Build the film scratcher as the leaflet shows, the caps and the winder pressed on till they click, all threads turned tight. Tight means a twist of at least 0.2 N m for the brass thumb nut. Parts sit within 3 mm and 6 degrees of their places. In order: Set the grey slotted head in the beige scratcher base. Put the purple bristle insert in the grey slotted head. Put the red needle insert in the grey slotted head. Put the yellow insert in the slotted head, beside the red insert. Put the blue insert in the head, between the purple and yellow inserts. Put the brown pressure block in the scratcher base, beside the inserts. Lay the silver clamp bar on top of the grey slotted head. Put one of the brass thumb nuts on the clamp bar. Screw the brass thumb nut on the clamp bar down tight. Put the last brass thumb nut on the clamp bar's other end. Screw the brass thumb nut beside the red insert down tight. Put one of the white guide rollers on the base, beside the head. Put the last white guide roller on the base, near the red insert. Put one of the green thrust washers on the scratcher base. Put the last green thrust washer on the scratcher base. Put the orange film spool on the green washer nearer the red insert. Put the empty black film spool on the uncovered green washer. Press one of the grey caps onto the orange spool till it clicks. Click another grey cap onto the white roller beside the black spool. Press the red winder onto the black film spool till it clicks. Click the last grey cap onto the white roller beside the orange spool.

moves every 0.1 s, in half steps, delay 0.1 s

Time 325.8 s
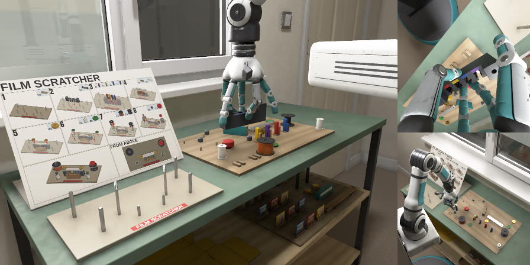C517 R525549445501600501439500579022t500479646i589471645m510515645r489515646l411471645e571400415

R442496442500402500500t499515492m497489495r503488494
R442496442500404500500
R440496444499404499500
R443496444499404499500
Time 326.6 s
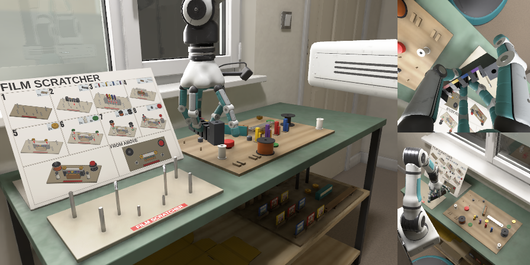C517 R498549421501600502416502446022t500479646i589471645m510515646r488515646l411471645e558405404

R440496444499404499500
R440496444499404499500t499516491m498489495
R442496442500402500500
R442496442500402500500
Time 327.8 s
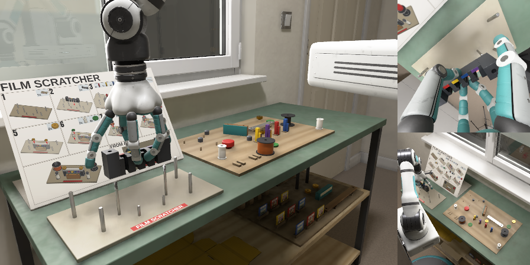C517 R466556391501600502566501425022t500479646i589471645m510515646r488515646l411471645e539421390

Rt499516491
Rt499516491
Rt499516491m499489495
Rt499515491
R504500501501500501500t499515491
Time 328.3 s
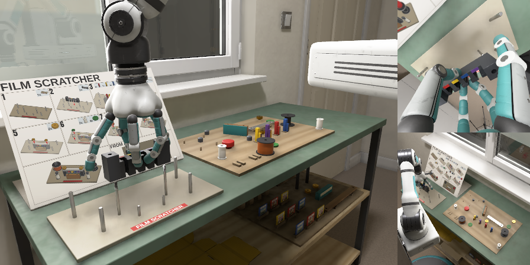C517 R466557391500600502567501426022t500479646i589471645m510515646r489514646l411471645e539422390

R504504504501498501500t499515491
R506506503t499516491
R506504503499498501500t499516491m500489495
R504504501t499516491
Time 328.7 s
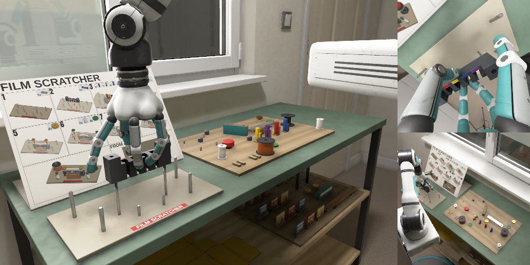C517 R466558392500600502568502426022t500479646i589471645m510515646r489514646l411471645e538422390

R501504501t499515492
R503504500t499515492
R503504500t499515492
Rt499516492m500490496
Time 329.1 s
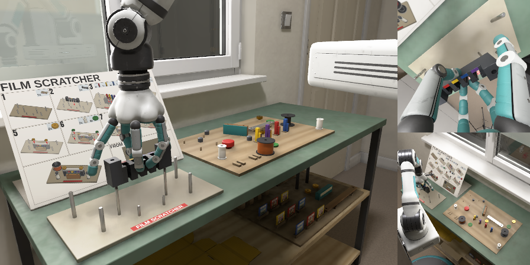C517 R467560392499600502568502427022t500479646i589471645m510515645r489514646l411471645e538423391

Rt499516491
Rt499517491
Rt499517491
R503498500t499516491
R503502500t499516491
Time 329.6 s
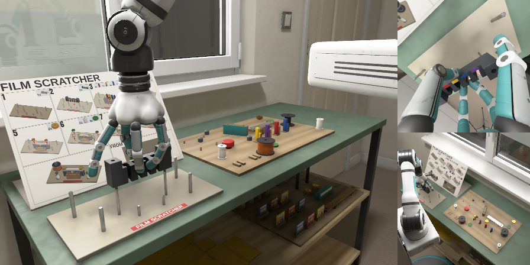C517 R467560392499600502568502427022t500479646i589471645m510515646r489514646l411471645e538423391

R503506500t499516491
R501508499t499516491
R501506499t499516491
R501506499t498516491
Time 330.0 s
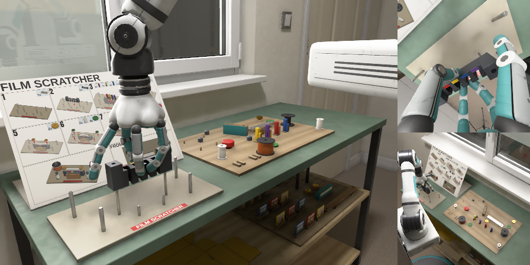C517 R467562392499600502568502427022t500479646i589471645m511515646r489514646l411471645e537424391

R503504500t498516491
Rt498516491m501490496
Rt498516491
Rt498516491
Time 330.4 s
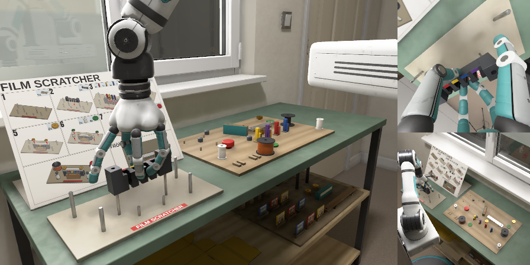C517 R467564392499600502568502427022t500479646i589471645m510515645r489514646l411471645e536425391

Rt498516491
Rt498516491
Rt498516491
R503506500t498516491
R503516500t498516491
R503534500t498516491
R504556501t498516491m501491497
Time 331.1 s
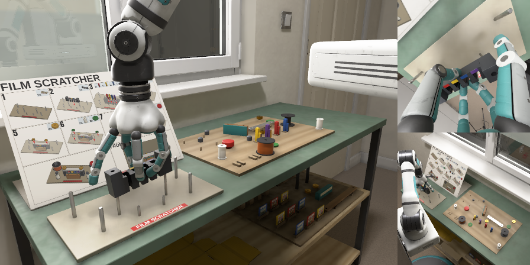C517 R466565392499600502568502427022t500479646i589471645m510514645r489514646l411471645e536426391

R501558501t500514493m493490494r508490493
R501534501
R503516500
R501510499
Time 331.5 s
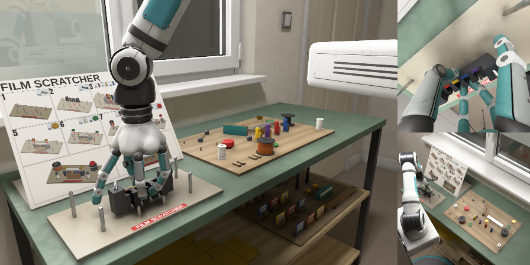C517 R467576392500600502568501427022t500479646i589471645m510515646r489515646l411471645e531433391

R501504499
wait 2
Rt500509495m496493496r504493496
R503496500t500502499m499498499r501498499
Rt500499500m500501500r500501500
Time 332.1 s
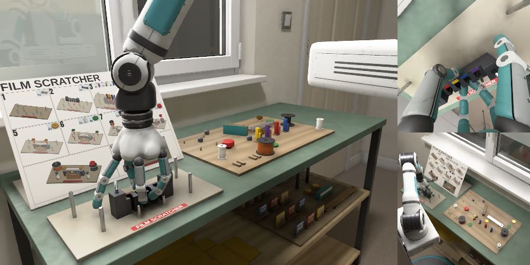C517 R467578392499600502568502427023t500479646i589471645m510515646r489515646l411471645e530434391

R503494500m501501500r500501500
R503490500t500499500r500501500
R503482500m501501500r499500500
R501470499t500497500m503503500r498503500
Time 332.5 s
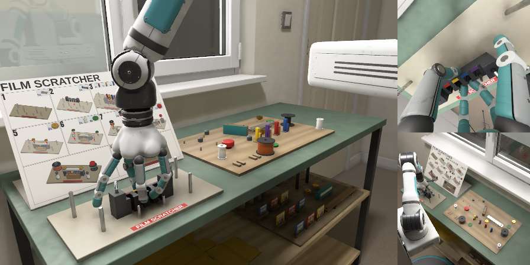C517 R467576392499600502568502427026t500476647i589471645m511517646r489517647l411471645e531434391

R501462499t500493499i510497495m505506500r495506499l490497495
R503468500t500494500i515495491r495506500l484495491
R501478501t500497500i514496491m504504501l485495490
R501488501i511497492l489496492
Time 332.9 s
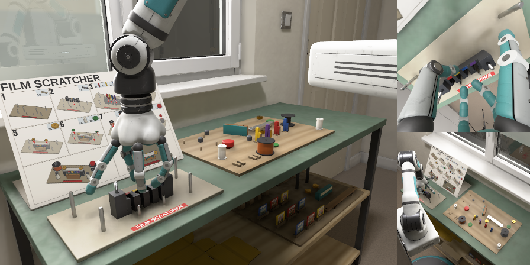C517 R467570392499600502568502427039t500470646i599467640m515522646r485522646l399467639e533429391

Rt500501500i510497492l491497492
Ri508497493r499501500l493498494
hold
R503496500t500501500i503499497m499498500r501499500
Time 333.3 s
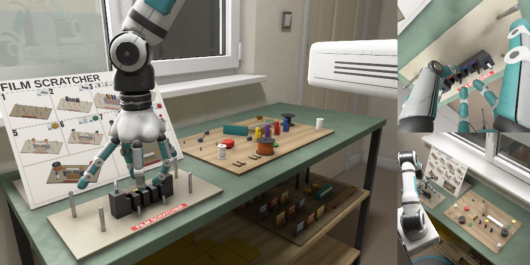C517 R467569392499600502568502427041t500471646i611464631m517523647r483523647l389464631e534429391

R503484500t500504500m497496500r503496500
R503468500t500504500
R504448501500504500500t500502500m499499500r501499500
R510434509500508500500t500504498i499500501m497496498r502497498l500500501
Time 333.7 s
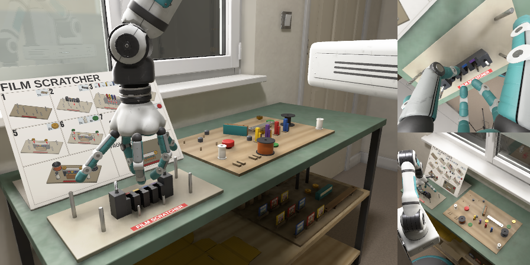C517 R467565392499600502568502426034t500475646i613463629m514520647r485520647l388464630e535426391

R523440526500520500500t500501500i501500500m499499500r501499500l499500499
R538460542500534500500t500502499i500500501m498498499r501498499l501500500
R556480563500550500500t500506497i496502504m496495497r504495497l503501502
R568492580499564501500t500512494i494502505m493491494r507491494l504501503
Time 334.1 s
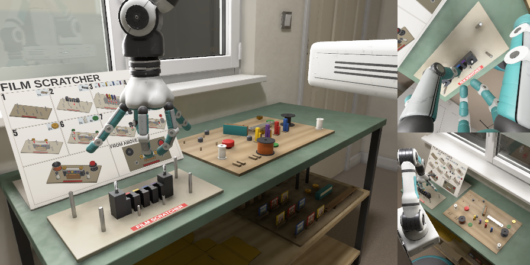C517 R473554399499600502552502415029t500477645i613463629m513518646r487519646l390464632e542418393

R577498593499574501500i492503507m494492495l505501504
R583500599499580499500i494502505r504495497l504501503
R586500601499580499500t500490506i504499497m506508505r494507505l495499496
R585498600500580500500i506498495r494508506l493498494
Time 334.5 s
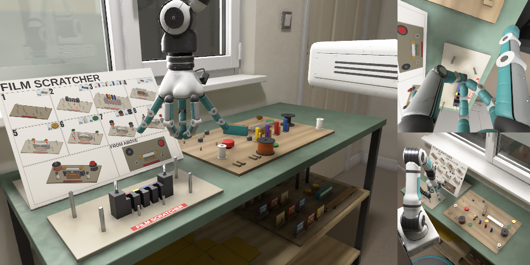C517 R489554420499600501497501400009t500488640i603467638m507510641r492511641l399467639e550411403

R585498600500582500500i505498496
R586498599501582499500i504498497
R588498600501580499500i504499497l495498496
R585498600500580500500i504499496
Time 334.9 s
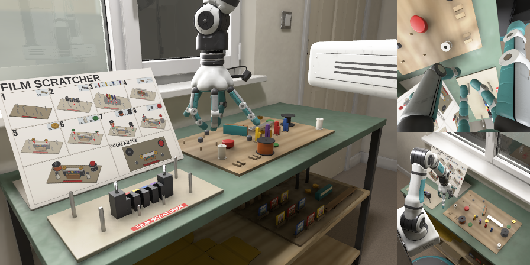C517 R508554442500600500440500420030t500477647i608465634m513519646r487518646l395466636e559407414

R585498600500580500500i504499496
R585498600501580499500l496499497
R585498600501580499500l496499496
R585498600501580499500l496499496
